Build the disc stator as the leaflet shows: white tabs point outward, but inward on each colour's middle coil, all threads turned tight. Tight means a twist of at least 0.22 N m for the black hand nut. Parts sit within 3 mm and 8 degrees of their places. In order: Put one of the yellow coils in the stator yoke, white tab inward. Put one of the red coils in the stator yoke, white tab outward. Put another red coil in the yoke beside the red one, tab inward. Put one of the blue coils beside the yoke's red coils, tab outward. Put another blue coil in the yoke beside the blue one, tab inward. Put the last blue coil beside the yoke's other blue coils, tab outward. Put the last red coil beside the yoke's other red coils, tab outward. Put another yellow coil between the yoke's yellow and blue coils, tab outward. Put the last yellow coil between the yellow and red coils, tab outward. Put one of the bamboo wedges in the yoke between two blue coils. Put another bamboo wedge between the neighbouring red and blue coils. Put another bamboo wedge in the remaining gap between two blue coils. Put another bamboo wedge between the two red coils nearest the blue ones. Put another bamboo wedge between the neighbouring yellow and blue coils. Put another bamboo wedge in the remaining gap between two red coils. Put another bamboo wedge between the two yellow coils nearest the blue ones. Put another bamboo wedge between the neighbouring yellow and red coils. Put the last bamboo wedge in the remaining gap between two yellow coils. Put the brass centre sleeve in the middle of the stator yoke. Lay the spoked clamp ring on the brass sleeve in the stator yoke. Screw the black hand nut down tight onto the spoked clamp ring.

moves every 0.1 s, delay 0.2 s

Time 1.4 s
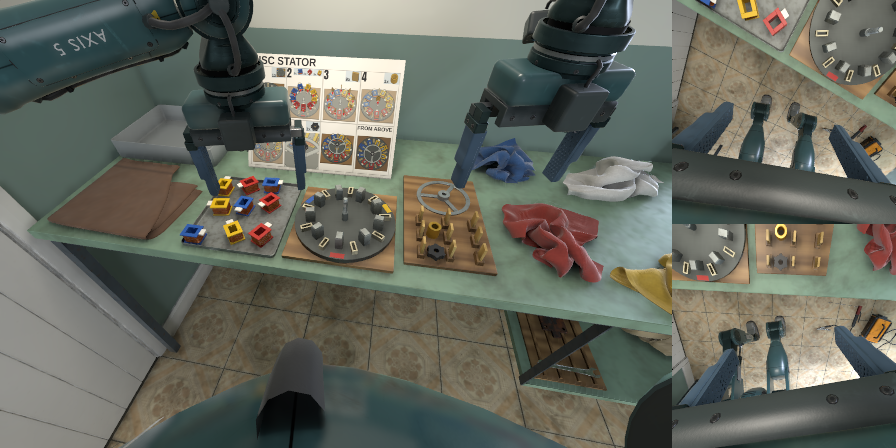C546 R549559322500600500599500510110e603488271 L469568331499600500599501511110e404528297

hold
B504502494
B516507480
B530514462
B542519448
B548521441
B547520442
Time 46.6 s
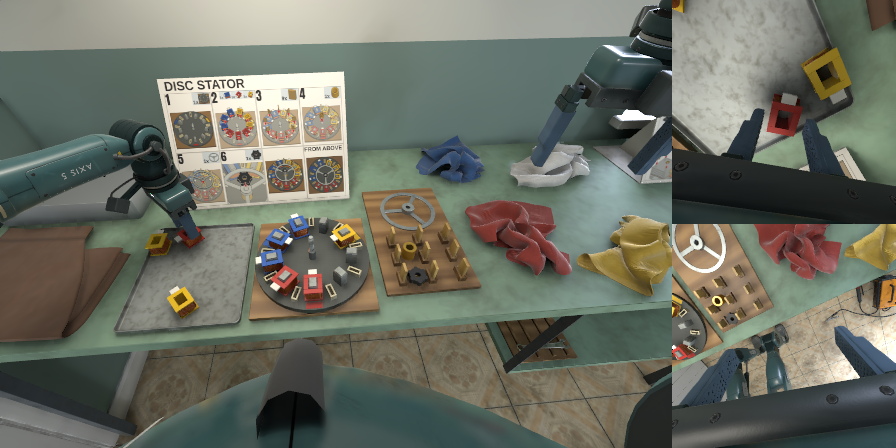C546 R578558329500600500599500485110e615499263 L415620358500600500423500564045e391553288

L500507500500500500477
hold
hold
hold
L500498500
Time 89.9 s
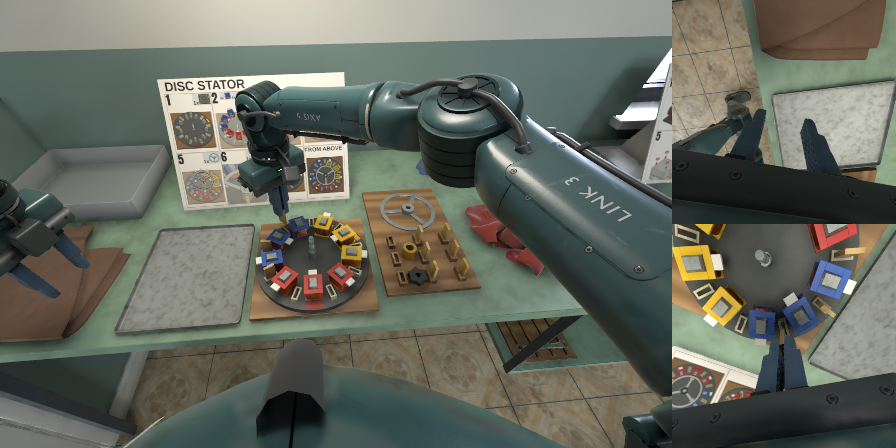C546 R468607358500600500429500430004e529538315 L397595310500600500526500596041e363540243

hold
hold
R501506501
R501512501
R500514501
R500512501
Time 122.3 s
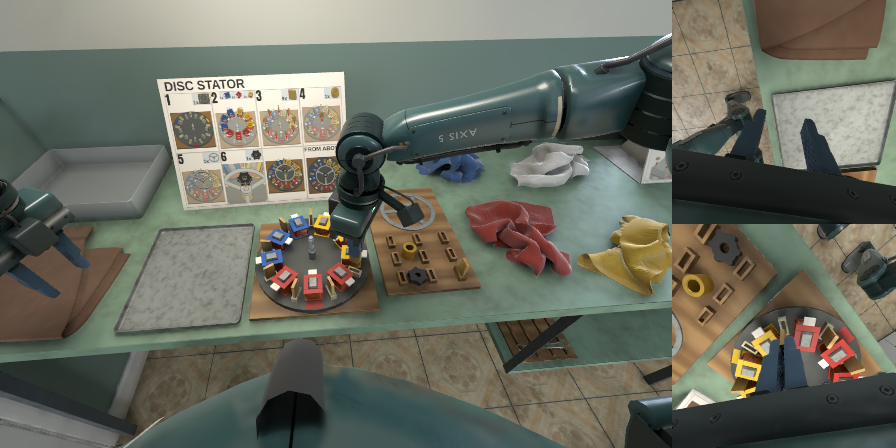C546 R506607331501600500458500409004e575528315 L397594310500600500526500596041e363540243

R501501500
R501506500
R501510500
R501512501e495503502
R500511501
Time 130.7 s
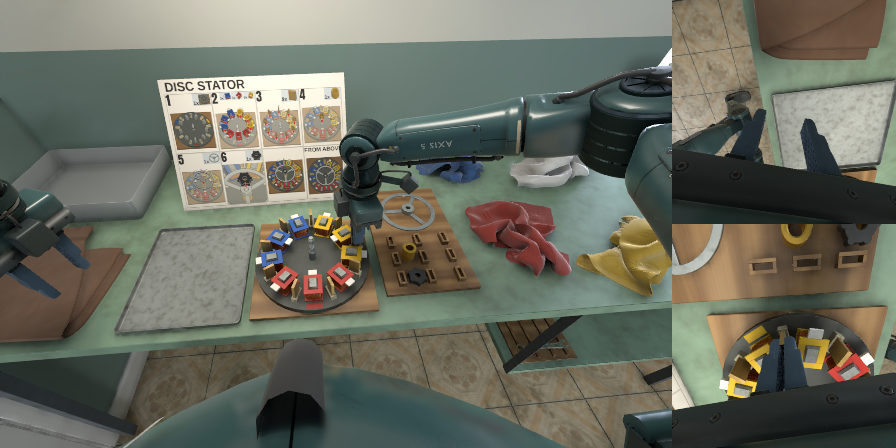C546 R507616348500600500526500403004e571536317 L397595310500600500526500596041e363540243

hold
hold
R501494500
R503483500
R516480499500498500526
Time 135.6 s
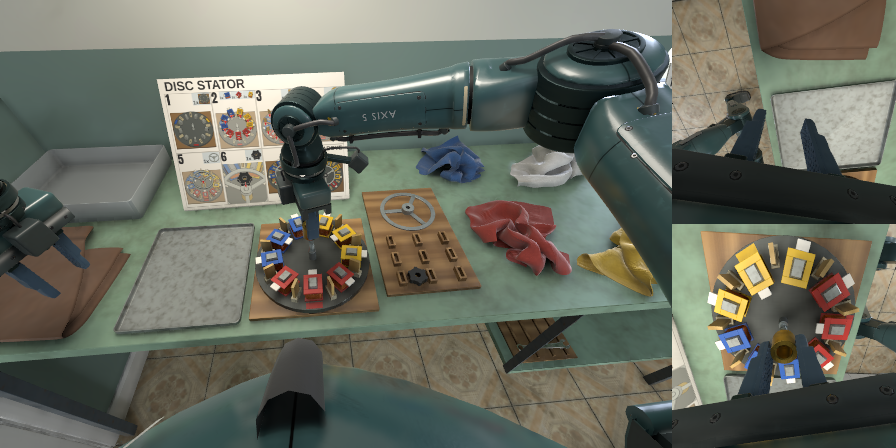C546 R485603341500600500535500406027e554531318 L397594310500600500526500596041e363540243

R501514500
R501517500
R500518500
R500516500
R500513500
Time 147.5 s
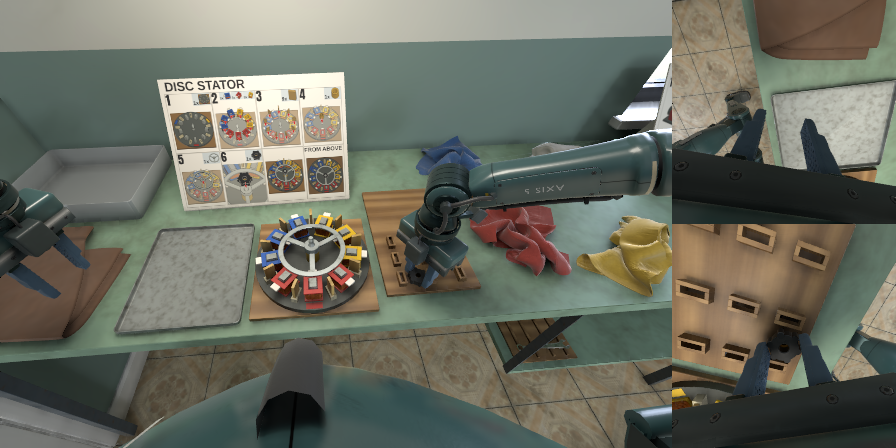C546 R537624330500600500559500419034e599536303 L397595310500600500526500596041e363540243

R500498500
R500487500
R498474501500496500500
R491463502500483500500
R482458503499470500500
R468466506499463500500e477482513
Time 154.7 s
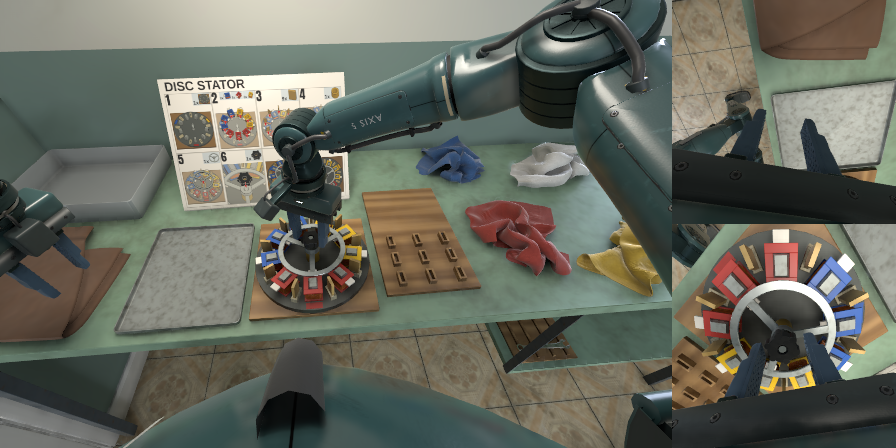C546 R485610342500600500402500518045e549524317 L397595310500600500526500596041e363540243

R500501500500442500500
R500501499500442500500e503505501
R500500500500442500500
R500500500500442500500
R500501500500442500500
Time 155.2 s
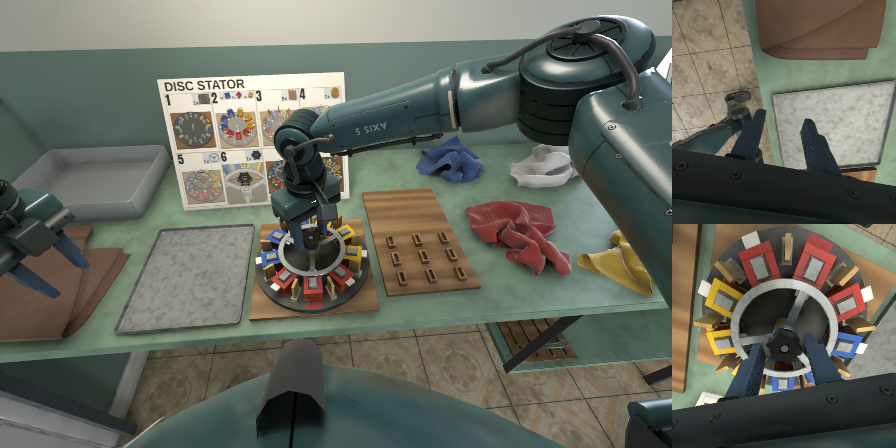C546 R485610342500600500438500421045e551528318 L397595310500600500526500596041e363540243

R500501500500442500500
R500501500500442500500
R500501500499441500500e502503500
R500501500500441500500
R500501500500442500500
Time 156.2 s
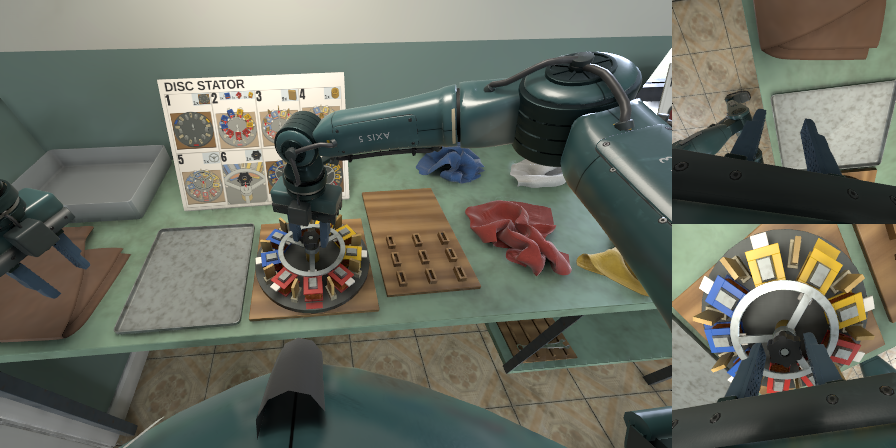C546 R485611342500600500600500495045e553535319 L397595310500600500526500596041e363540243

R500500500500455500478e499499500
R500500500500478500500
R500500500500494500500
hold
hold
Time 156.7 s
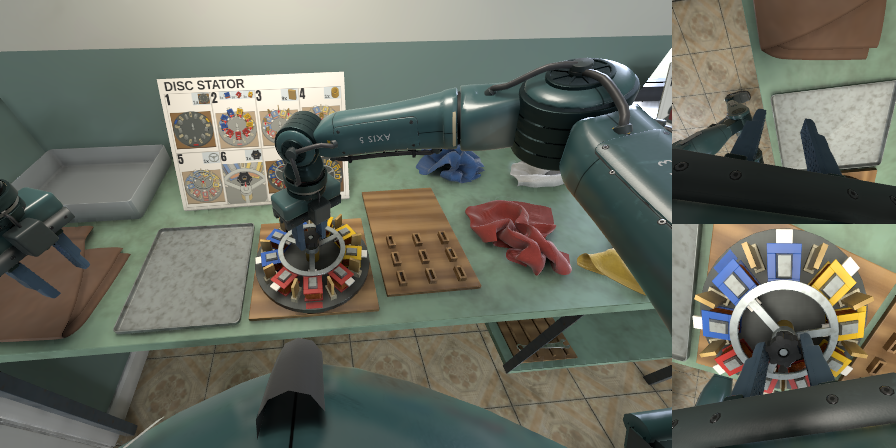C546 R485611342499600500577500563035e554535319 L397594310500600500526500596041e363540243

hold
R500500501500513500500
R500500501500535500500
R500500500500550500500
R500500500500554500500
R500500500500554500500
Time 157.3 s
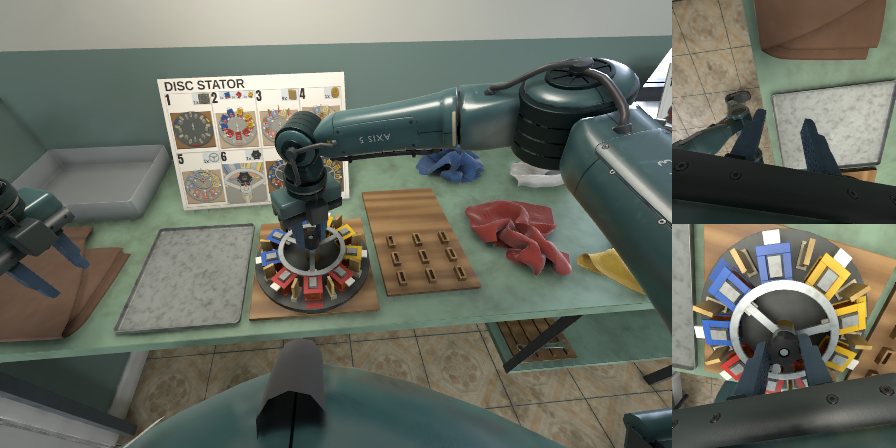C546 R485611342499600500594501535034e554535319 L397594310500600500526500596041e363540244

R500500500500555500500
R500500500500555500500
R500500500500555500500e498492499
R499500500500555500500
R499500501500555500500
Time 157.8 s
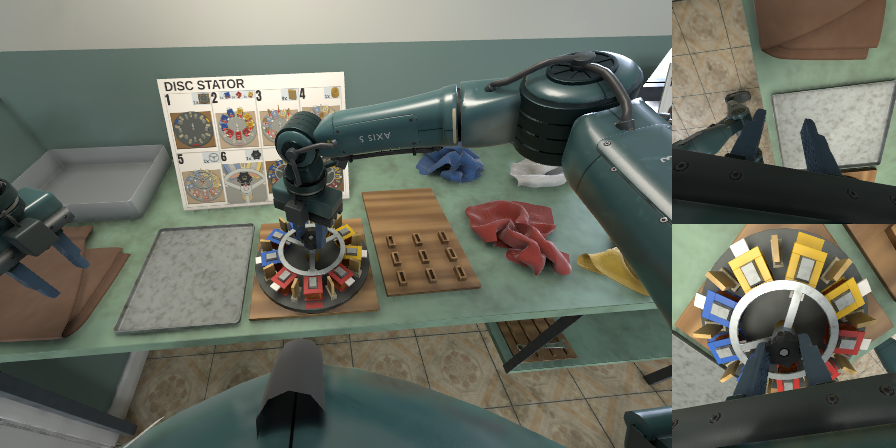C546 R485611342500600500578500438034e553533318 L397594310500600500526500596041e363540243

R499500501500555500500
R499500501500555500500
R499500501500555500500
R499500501500555500500
R499500501500555500500e496493499
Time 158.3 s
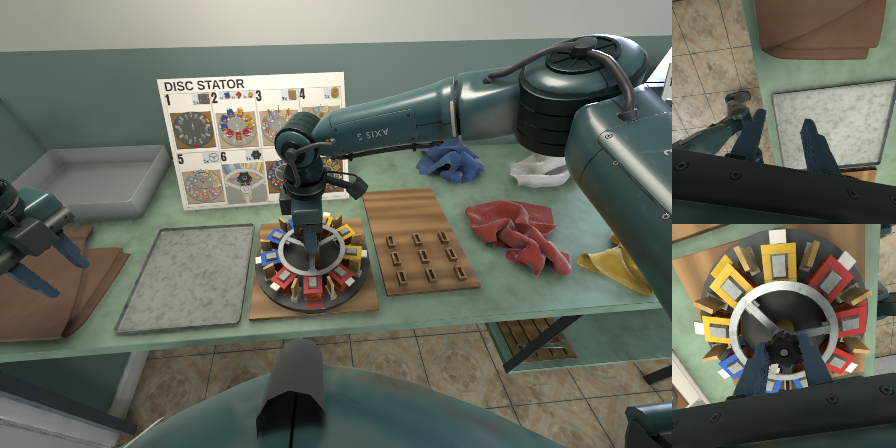C546 R485611342500600500487500401034e552530318 L397594310500600500526500596041e363540244

R499500501500555501500
R499500502500555501500
R499500502500556500500
R499500502500555500500e494491498
R499500502500555501500
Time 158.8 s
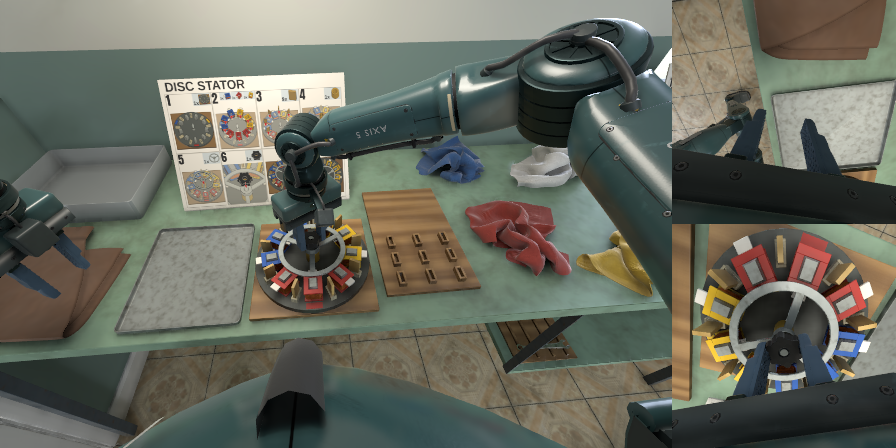C546 R485611342500600500413500451034e550528318 L397595310500600500526500596041e363540244

R499500502500555500500
R499500502500555500500
R499500502500556500500
R499500502500555500500
R499500502500555500500
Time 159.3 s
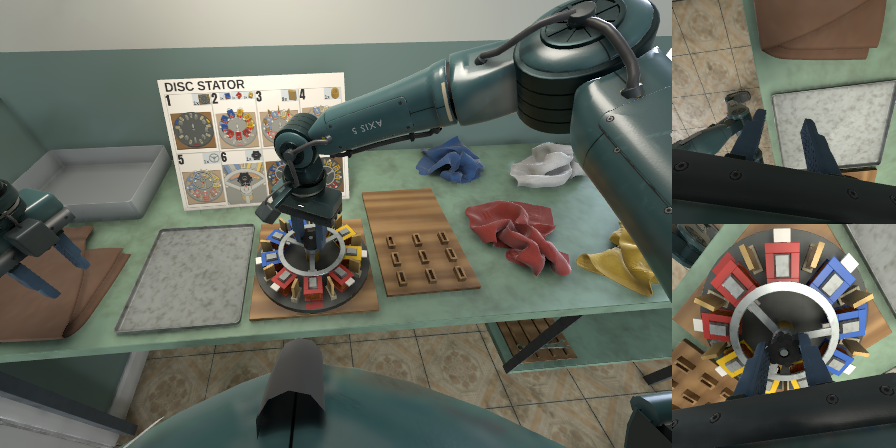C546 R485612342500600500418500558034e547523317 L397595310500600500526500596041e363540244

R499500502500555500500e490489496
R499500501500542500500
R499500501500521500500
hold
hold
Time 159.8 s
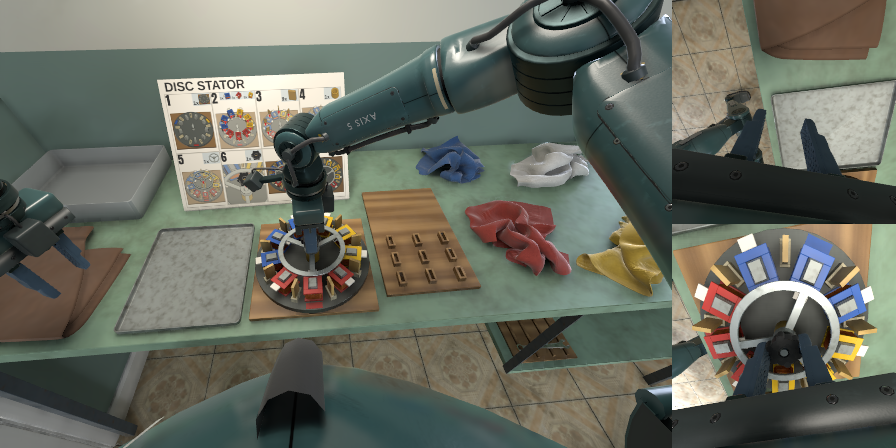C546 R485612342500600500494500600034e544518315 L397595310500600500526500596041e363540244

R500500501500499500511
hold
hold
R499500500
R499500500500496500500
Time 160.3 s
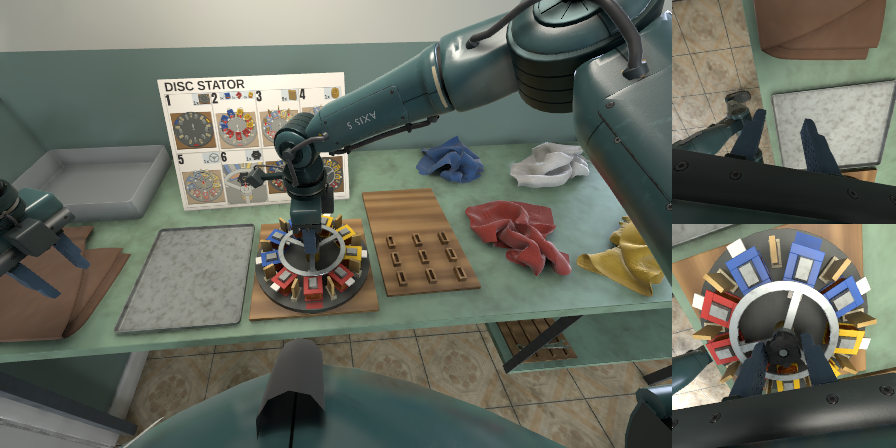C546 R485612342500600500495500600045e544518315 L397595310500600500526500596041e363540243

R500500500500476500500
R501500500500454500500
R501500499500444500500
R500500500500442500500
R500500500500442500500
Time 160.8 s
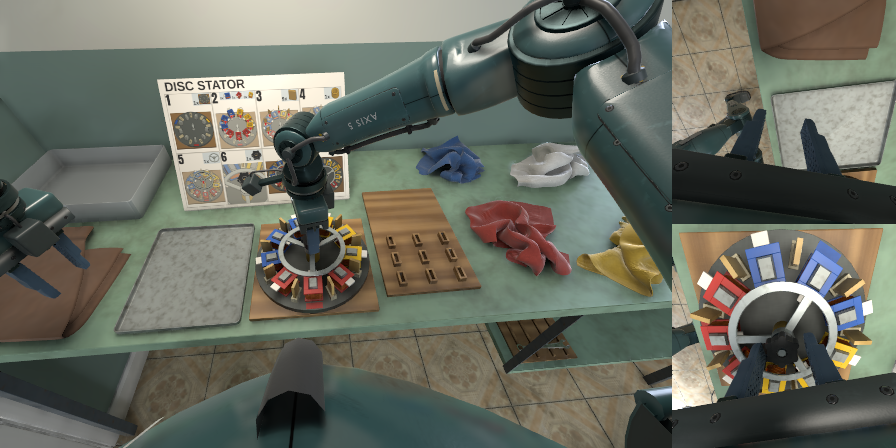C546 R485611342500600500451500587045e546521316 L397595310500600500526500596041e363540243

R500501500500442500500
R500501500500442500500
R500500500500442501500
R500500500500441501500e505505501
R501500500501442500500
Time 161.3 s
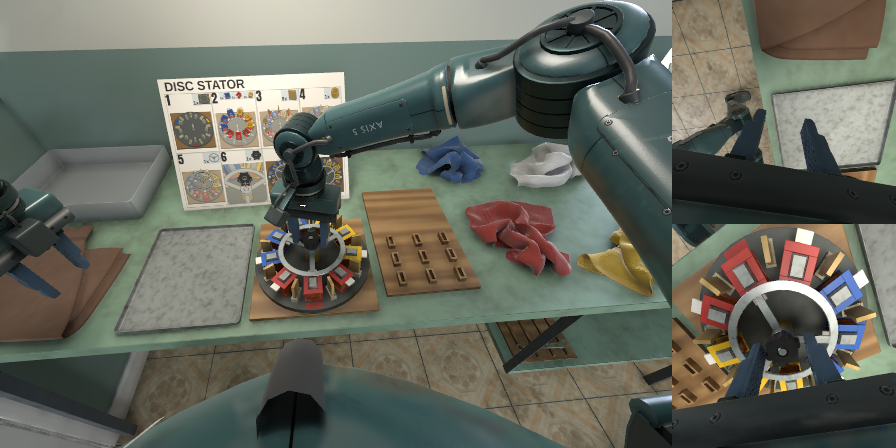C546 R485612342500600500400500497045e550527317 L397595310500600500526500596041e363540243

R500500500501442500500
R500500500500442500500
R500500500500442500500
R500500500500442500500
R500500500500442500500
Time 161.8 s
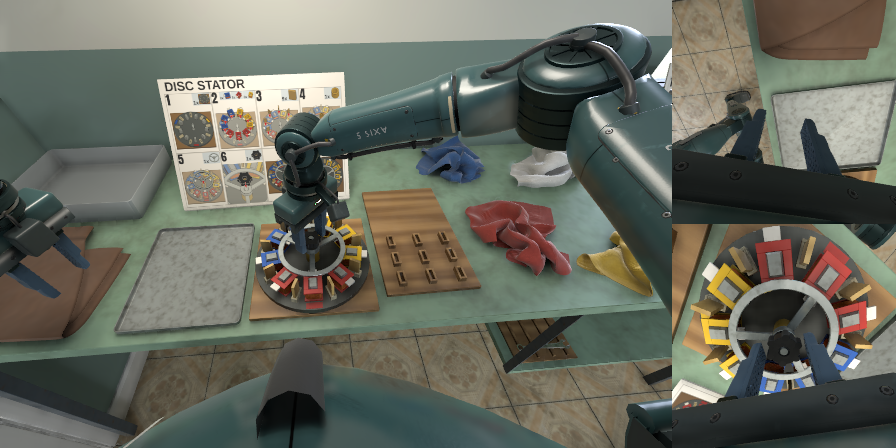C546 R485611342500600500447500415045e551529318 L397594310500600500526500596041e363540243

R501500501500442500500e502502500
R500500500500442500500
R500500500500442500500
R500500500500442500500
R500501500500442500500
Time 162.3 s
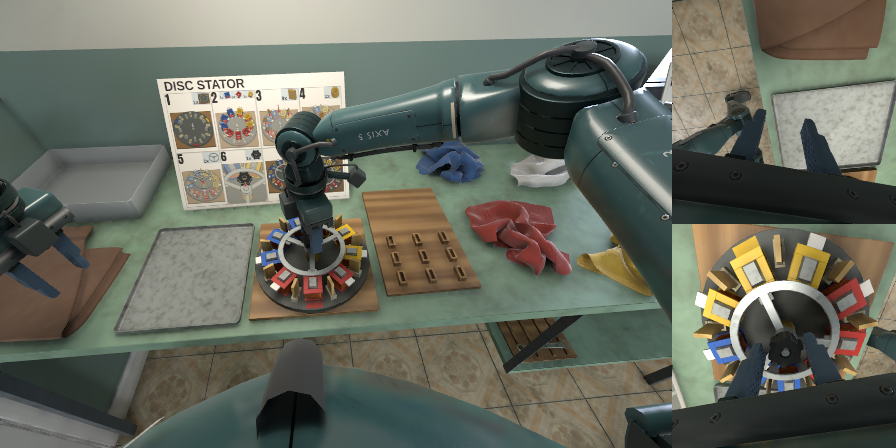C546 R485611342500600500550500413045e552532318 L397594310500600500526500596041e363540243

R500500500500441500500
R500500500500442500500
R500500500500442500500e500500500
R500501500500445500478
R500500500500466500500
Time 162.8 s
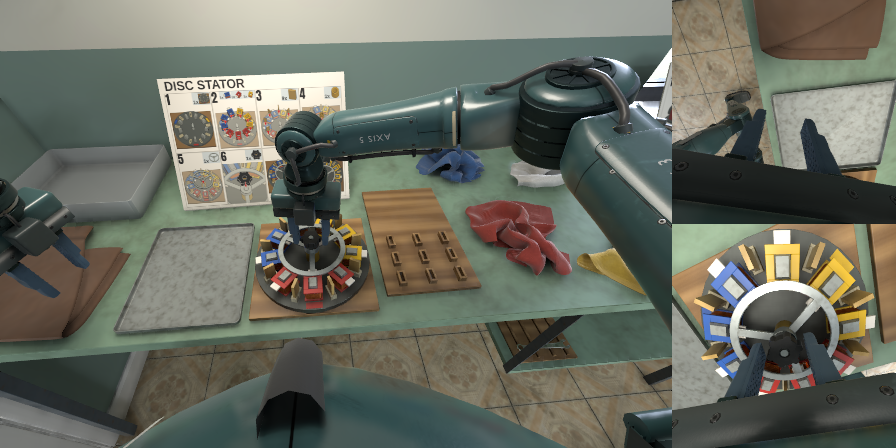C546 R485611342500600500599501515045e554535319 L397594310500600500526500596041e363540243

R500500500500488500500
hold
R500500500500504500500
R500500500500524500500
R500500500500546500500
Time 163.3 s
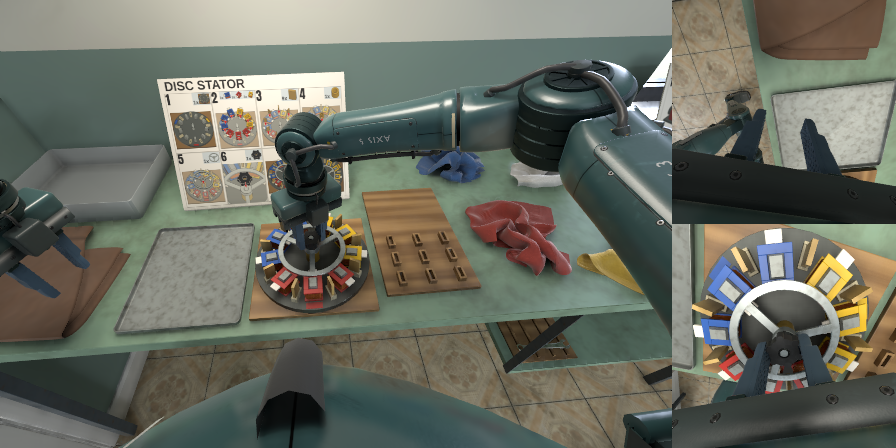C546 R485611342499600500585501553034e554536319 L397594310500600500526500596041e363540243

R500500500500556500500
R500500500500558500500
R500500500500558500500
R500500500500558500500e498492499
R500500500500558500500
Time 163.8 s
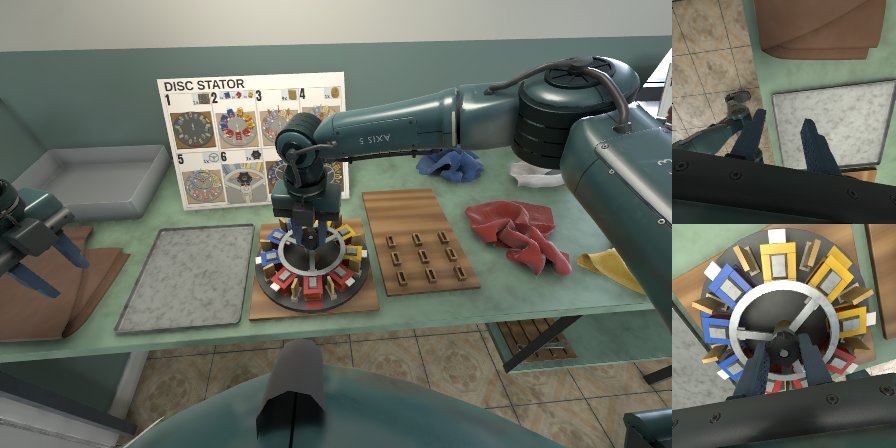C546 R485612342499600500595501468034e553535319 L397594310500600500526500596041e363540243

R499500500500558500500
R499499501500558500500
R499499501500559500500
R499499501500559500500
R499499501500558500500
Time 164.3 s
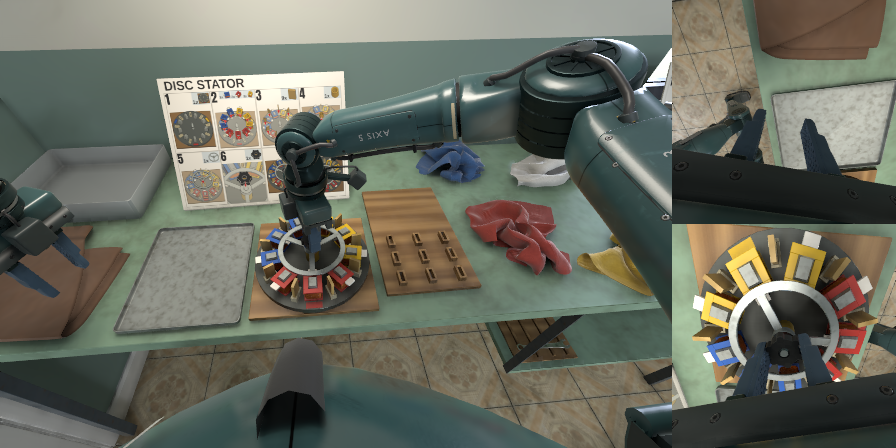C546 R485611342500600500527500404034e552531318 L397594310500600500526500596041e363540244

R499499501500558500500e496492499
R499499501500559500500
R499499502500558500500
R499499502500558501500
R499499502500558501500e495490498
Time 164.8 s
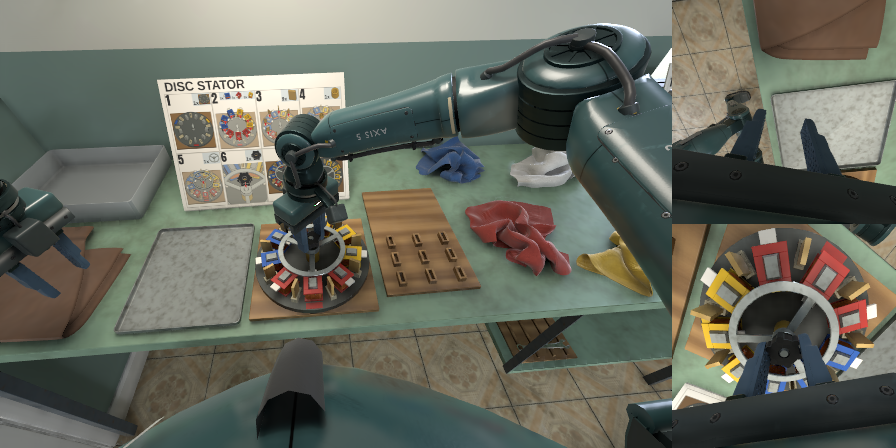C546 R485612341500600500420500440034e550528318 L397595310500600500526500596041e363540244

R499499502500558500500
R499499502500558500500
R499499502500558501500
R499499502500559501500
R499499502500558500500
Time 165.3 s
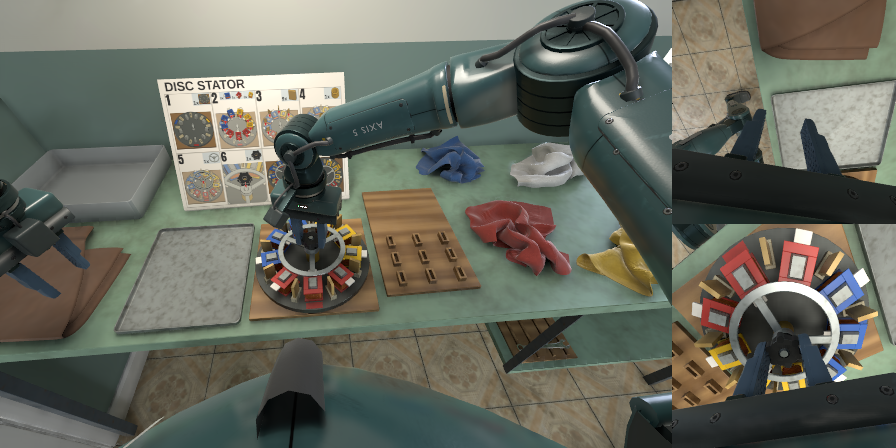C546 R485612341500600500410500543034e548524317 L397594310500600500526500596041e363540244

R499499502500558500500
R499499502500554500500
R500499501500535500500
hold
R500499501
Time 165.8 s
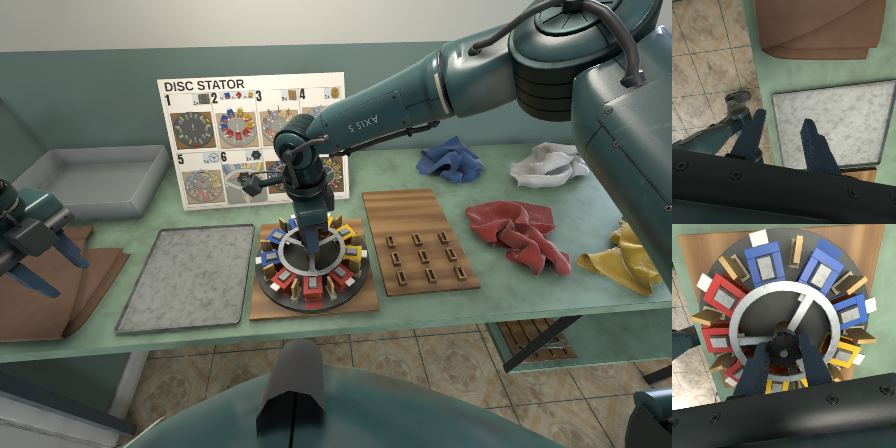C546 R485612342500600500489500599034e545520315 L397594310500600500526500596041e363540244

hold
R500499501500500500511
hold
hold
R500500500
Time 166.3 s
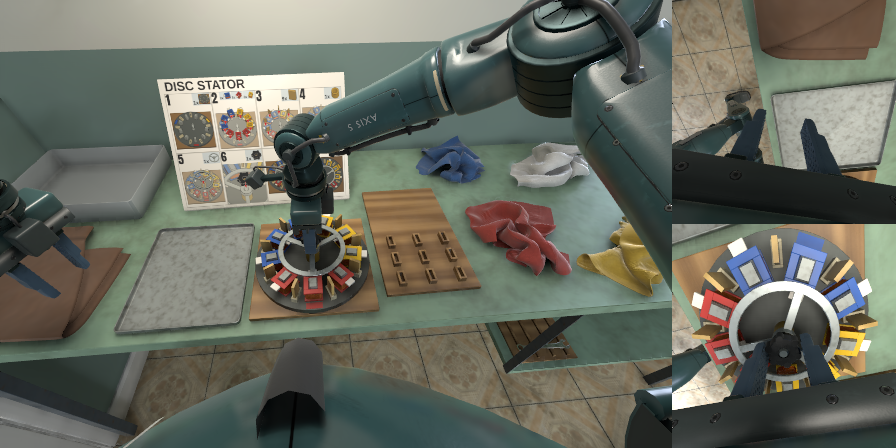C546 R485612342500600500494500600045e545519315 L397594310500600500526500596041e363540243

R500500500500496500500
R500501500500476500500
R500501499500454500500
R500500500500444500500
R500500500500442500500
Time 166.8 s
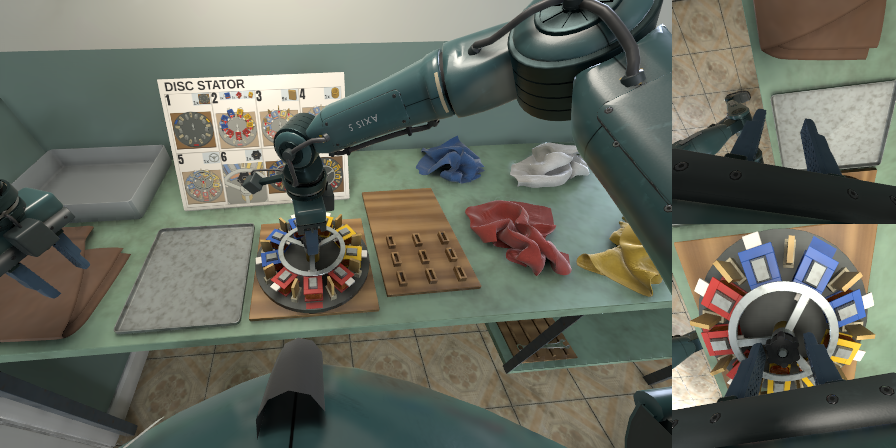C546 R485612342500600500470500595045e545520316 L397595310500600500526500596041e363540243

R500500500500442500500
R501500500500442500500e506505501
R500500500500441501500
R500500500500442500500
R500500500500442500500
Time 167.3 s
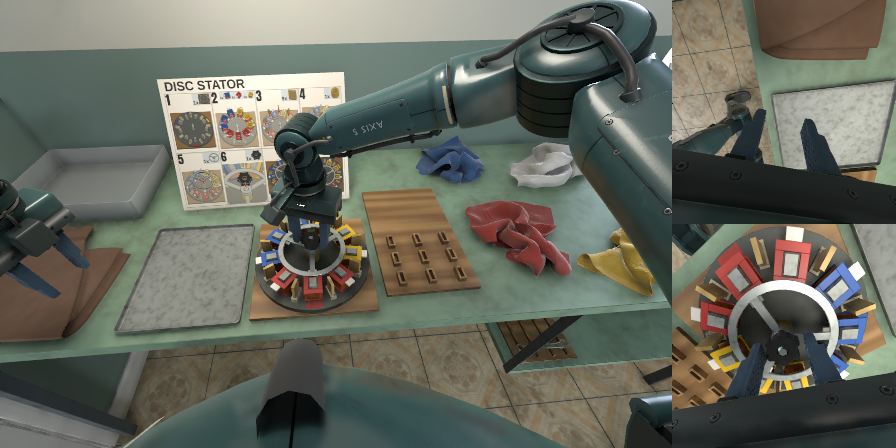C546 R485612342500600500400500506045e549526317 L397594310500600500526500596041e363540243

R500500501501442500500
R500500500500442501500
R500501499500442500500
R501500500500442500500e501504501
R500500500500441500500
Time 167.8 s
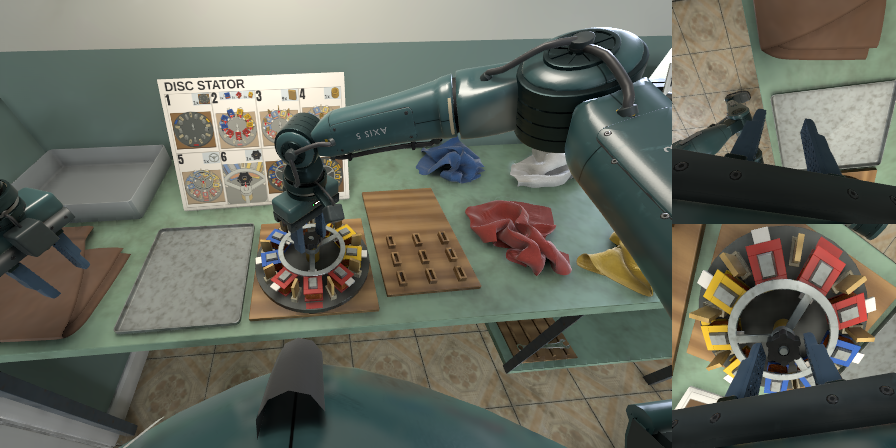C546 R485612342500600500448500415045e551530318 L397594310500600500526500596041e363540243

R500500501500442500500
R500501500500442500500 L500500500
R500500500500442500500
R500500500500441500500
R500500500500441500500e501502500
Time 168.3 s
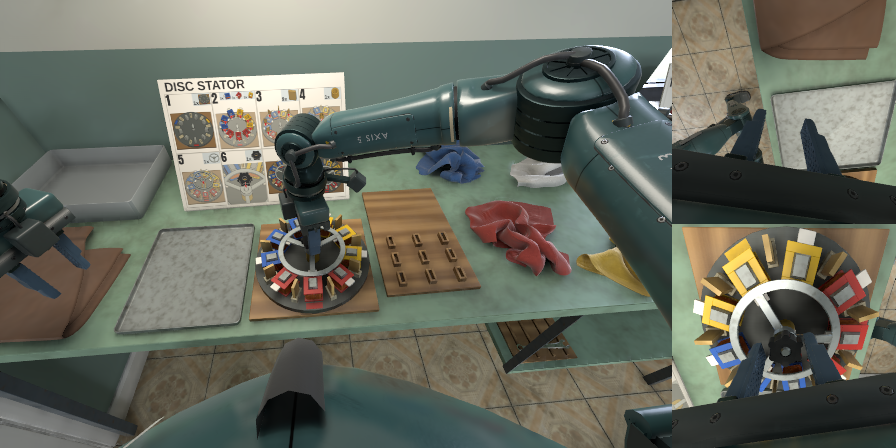C546 R485612342500600500551500414045e553534318 L397595310500600500526500596041e363540243

R500500500500442500500
R500500500500442500500
R500500500500442500500
R500500500500442500500
R500500500500446500478
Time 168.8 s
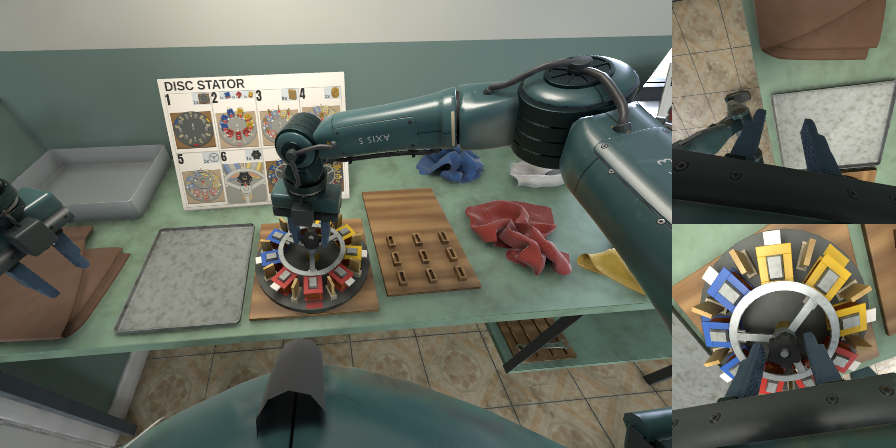C546 R485612342500600500600500506045e553536319 L397594310500600500526500596041e363540243

R500500500500466500500
R500500500500488500500
hold
hold
hold
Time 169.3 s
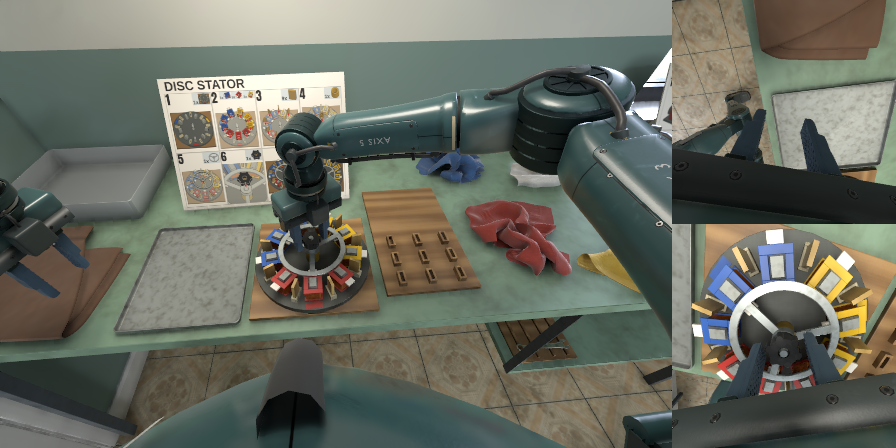C546 R485611342500600500583500555044e554537319 L397594310500600500526500596041e363540243

hold
hold
R501500500500504500500
R501500500500524500500e499496500
R501500500500546500500
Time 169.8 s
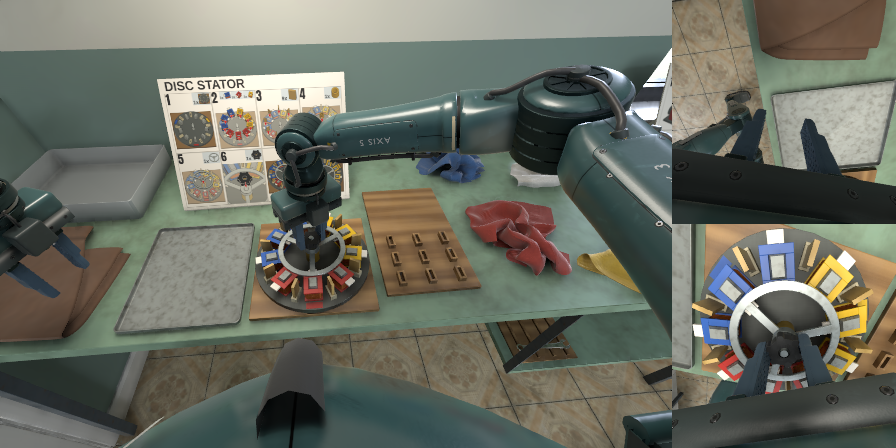C546 R485611342499600500584500554033e554537319 L397594310500600500526500596041e363540243

R500500500500556500500
R500500500500558500500
R500500500500558500500e496494500
R500500500500558500500
R500500500500559500500
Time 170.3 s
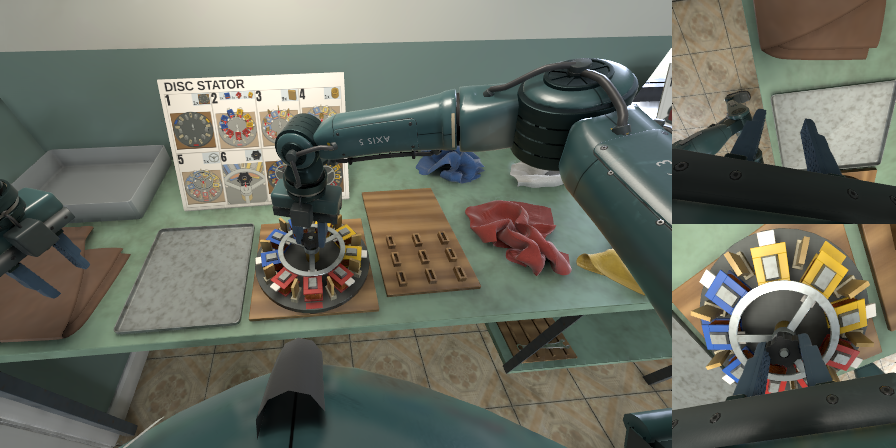C546 R485612342500600500592500460033e553535319 L397595310500600500526500596041e363540243

R499500500500559500500
R499500500500558500500
R499500501500558500500e496493499
R499500501500558500500
R499500501500558500500
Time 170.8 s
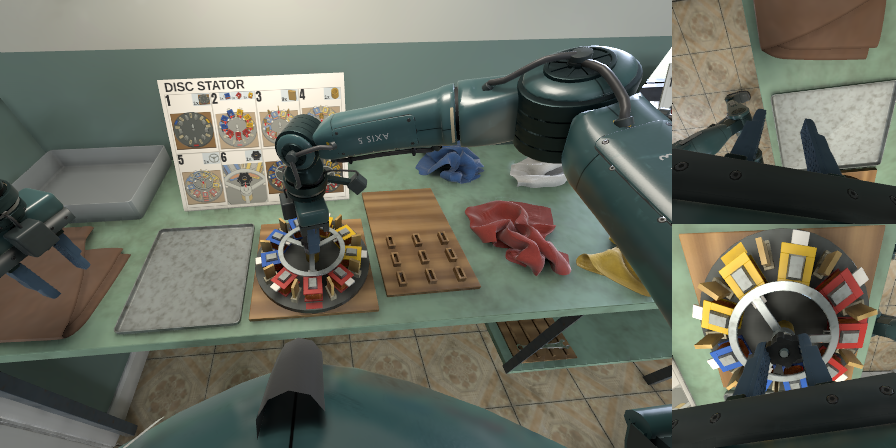C546 R485612342500600500506500400033e552532318 L397595310500600500526500596041e363540244

R499500501500558500500
R499500502500558501500
R499500502500558501500
R499500502500558500500e495490498
R499500502500558500500
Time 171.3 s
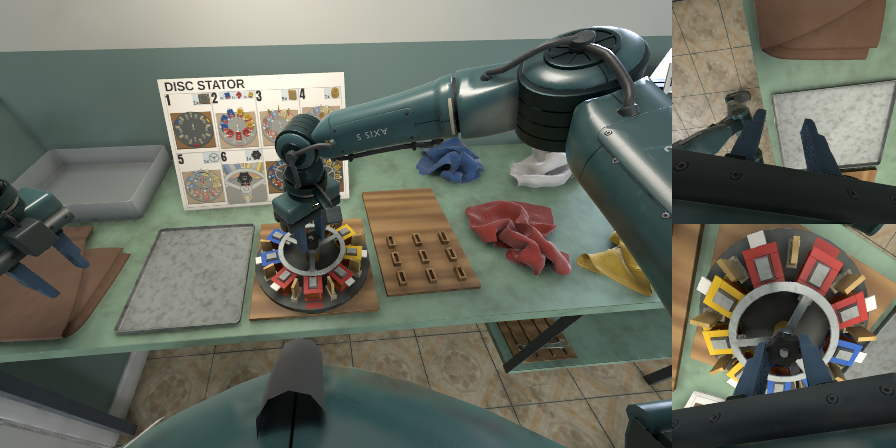C546 R485612342500600500414500448033e551529318 L397594310500600500526500596041e363540244

R499500502500558500500
R499500502500558500500
R499500502500559500500
R499500502500559500500
R500500502500558500500
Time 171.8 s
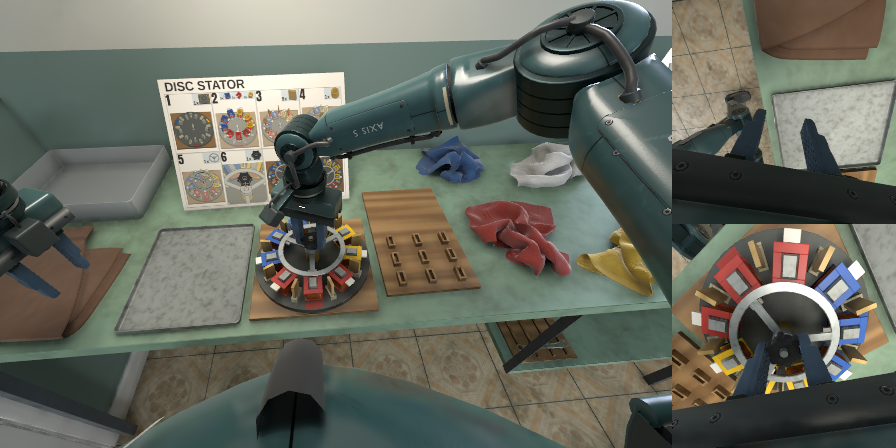C546 R485612341500600500414500551033e548524317 L397594310500600500526500596041e363540244

R500500502500558500500
R500500502500554500500e492488496
R500500502500534500500
R500500501500513500500
hold
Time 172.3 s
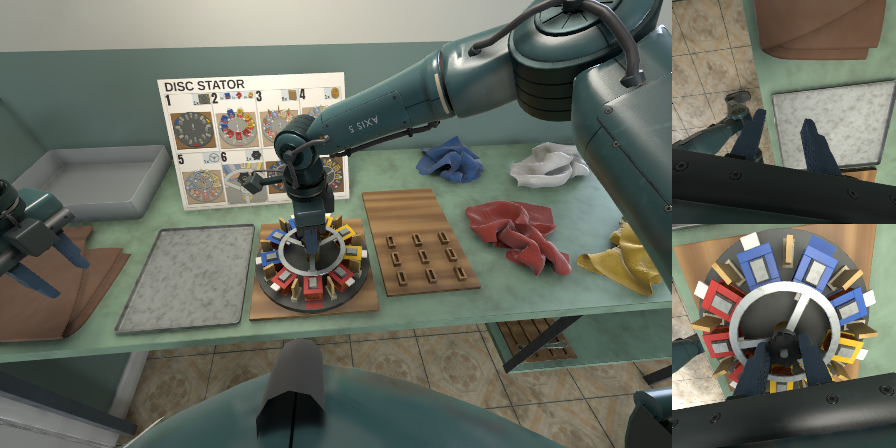C546 R485612342500600500491500600033e545520316 L397595310500600500526500596041e363540244

hold
R500500501500500500511
hold
hold
hold
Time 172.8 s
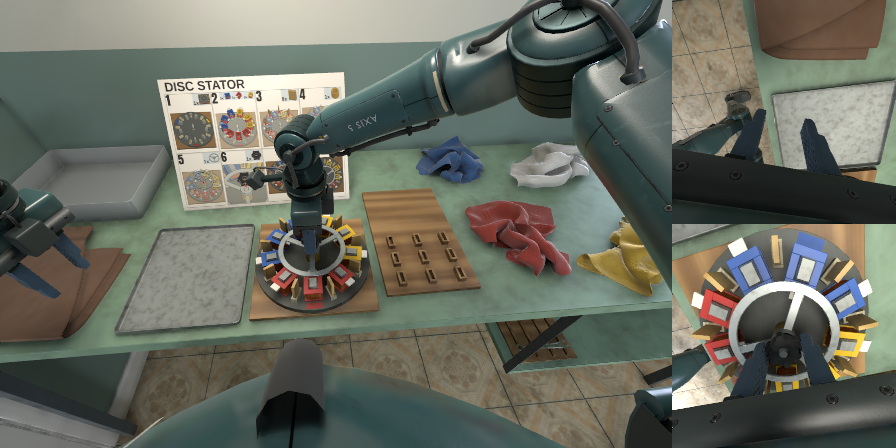C546 R485612342500600500494500600045e545520315 L397595310500600500526500596041e363540243

R500500500500495500500
R500500500500475500500
R500500500500454500500
R500500500500444500500
R500500500500442500500
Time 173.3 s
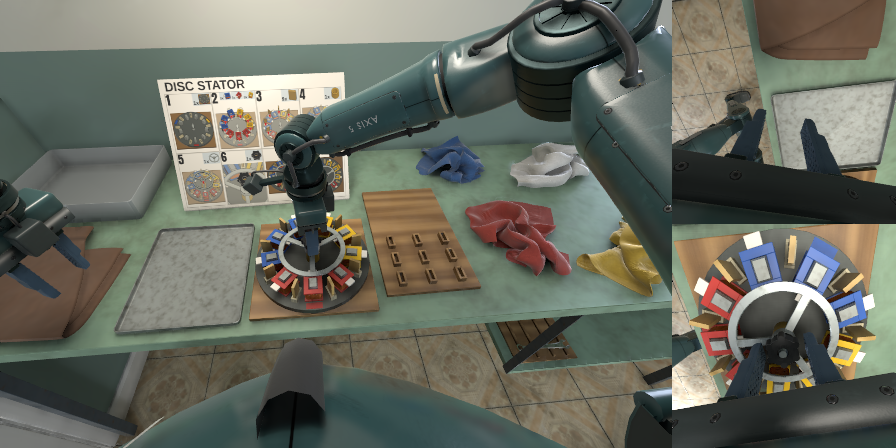C546 R485612342500600500459500591044e546522316 L397595310500600500526500596041e363540243

R500500500501442500500
R501500500501442500500
R500500500500442500500
R500500500500442500500
R500500500500442500500
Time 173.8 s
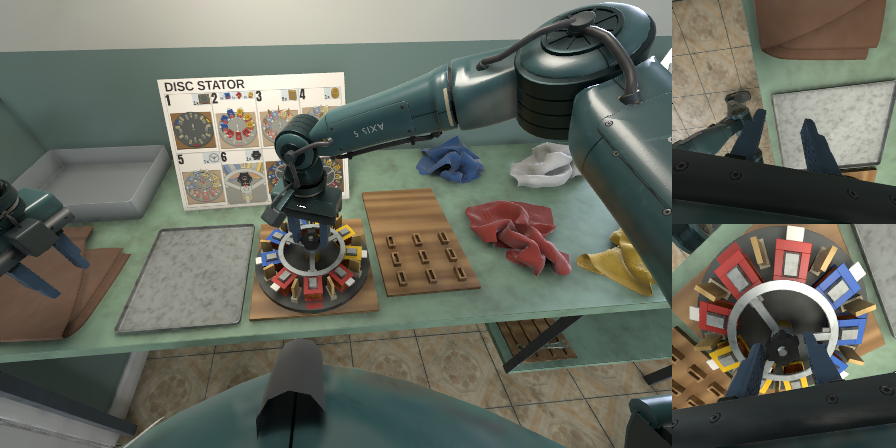C546 R485612342500600500400500506044e549527317 L397595310500600500526500596041e363540243

R501500500500442500500e502505501
R500501500500442500500
R500500500500441500500
R500500500500442500500
R500500500500442500500
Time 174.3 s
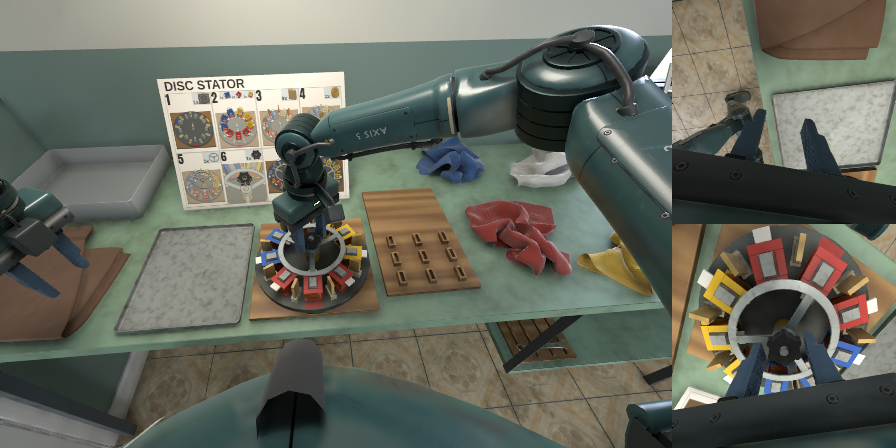C546 R485612342500600500449500414044e551530318 L397594310500600500526500596041e363540243

R500500500500442500500
R500500500500442500500e503503500
R500501500500442500500
R500501500500442500500
R500500500500442500500
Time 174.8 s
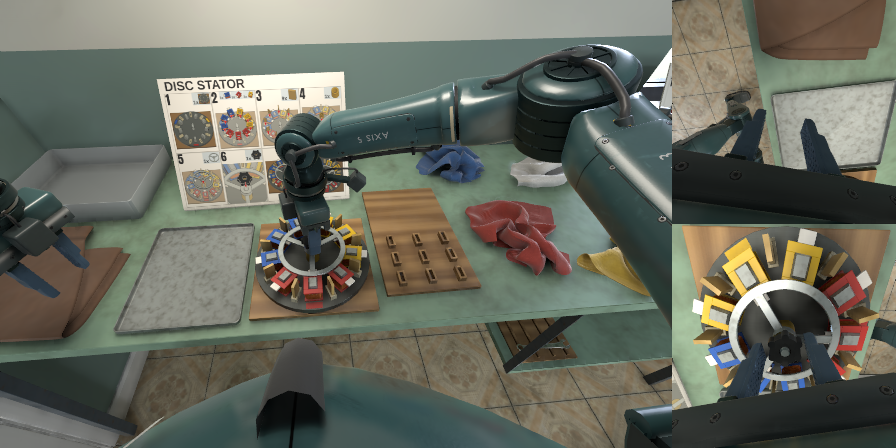C546 R485612342500600500553500415044e552533318 L397594310500600500526500596041e363540243

R500499500500442500500
R500500500500442500500e501501500
R500501500500442500500
R500500500500442500500
R500500500500446500478
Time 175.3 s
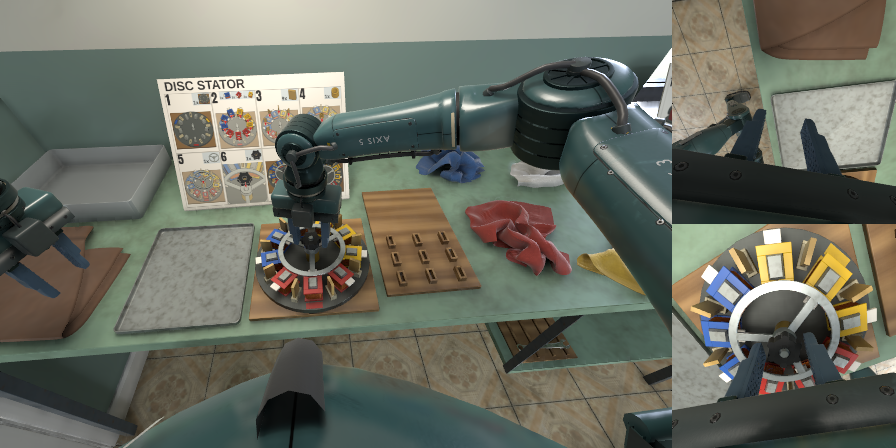C546 R485612342500600500600500507044e553535319 L397594310500600500526500596041e363540243

R501500500500466500500
R500500500500488500500
hold
hold
hold
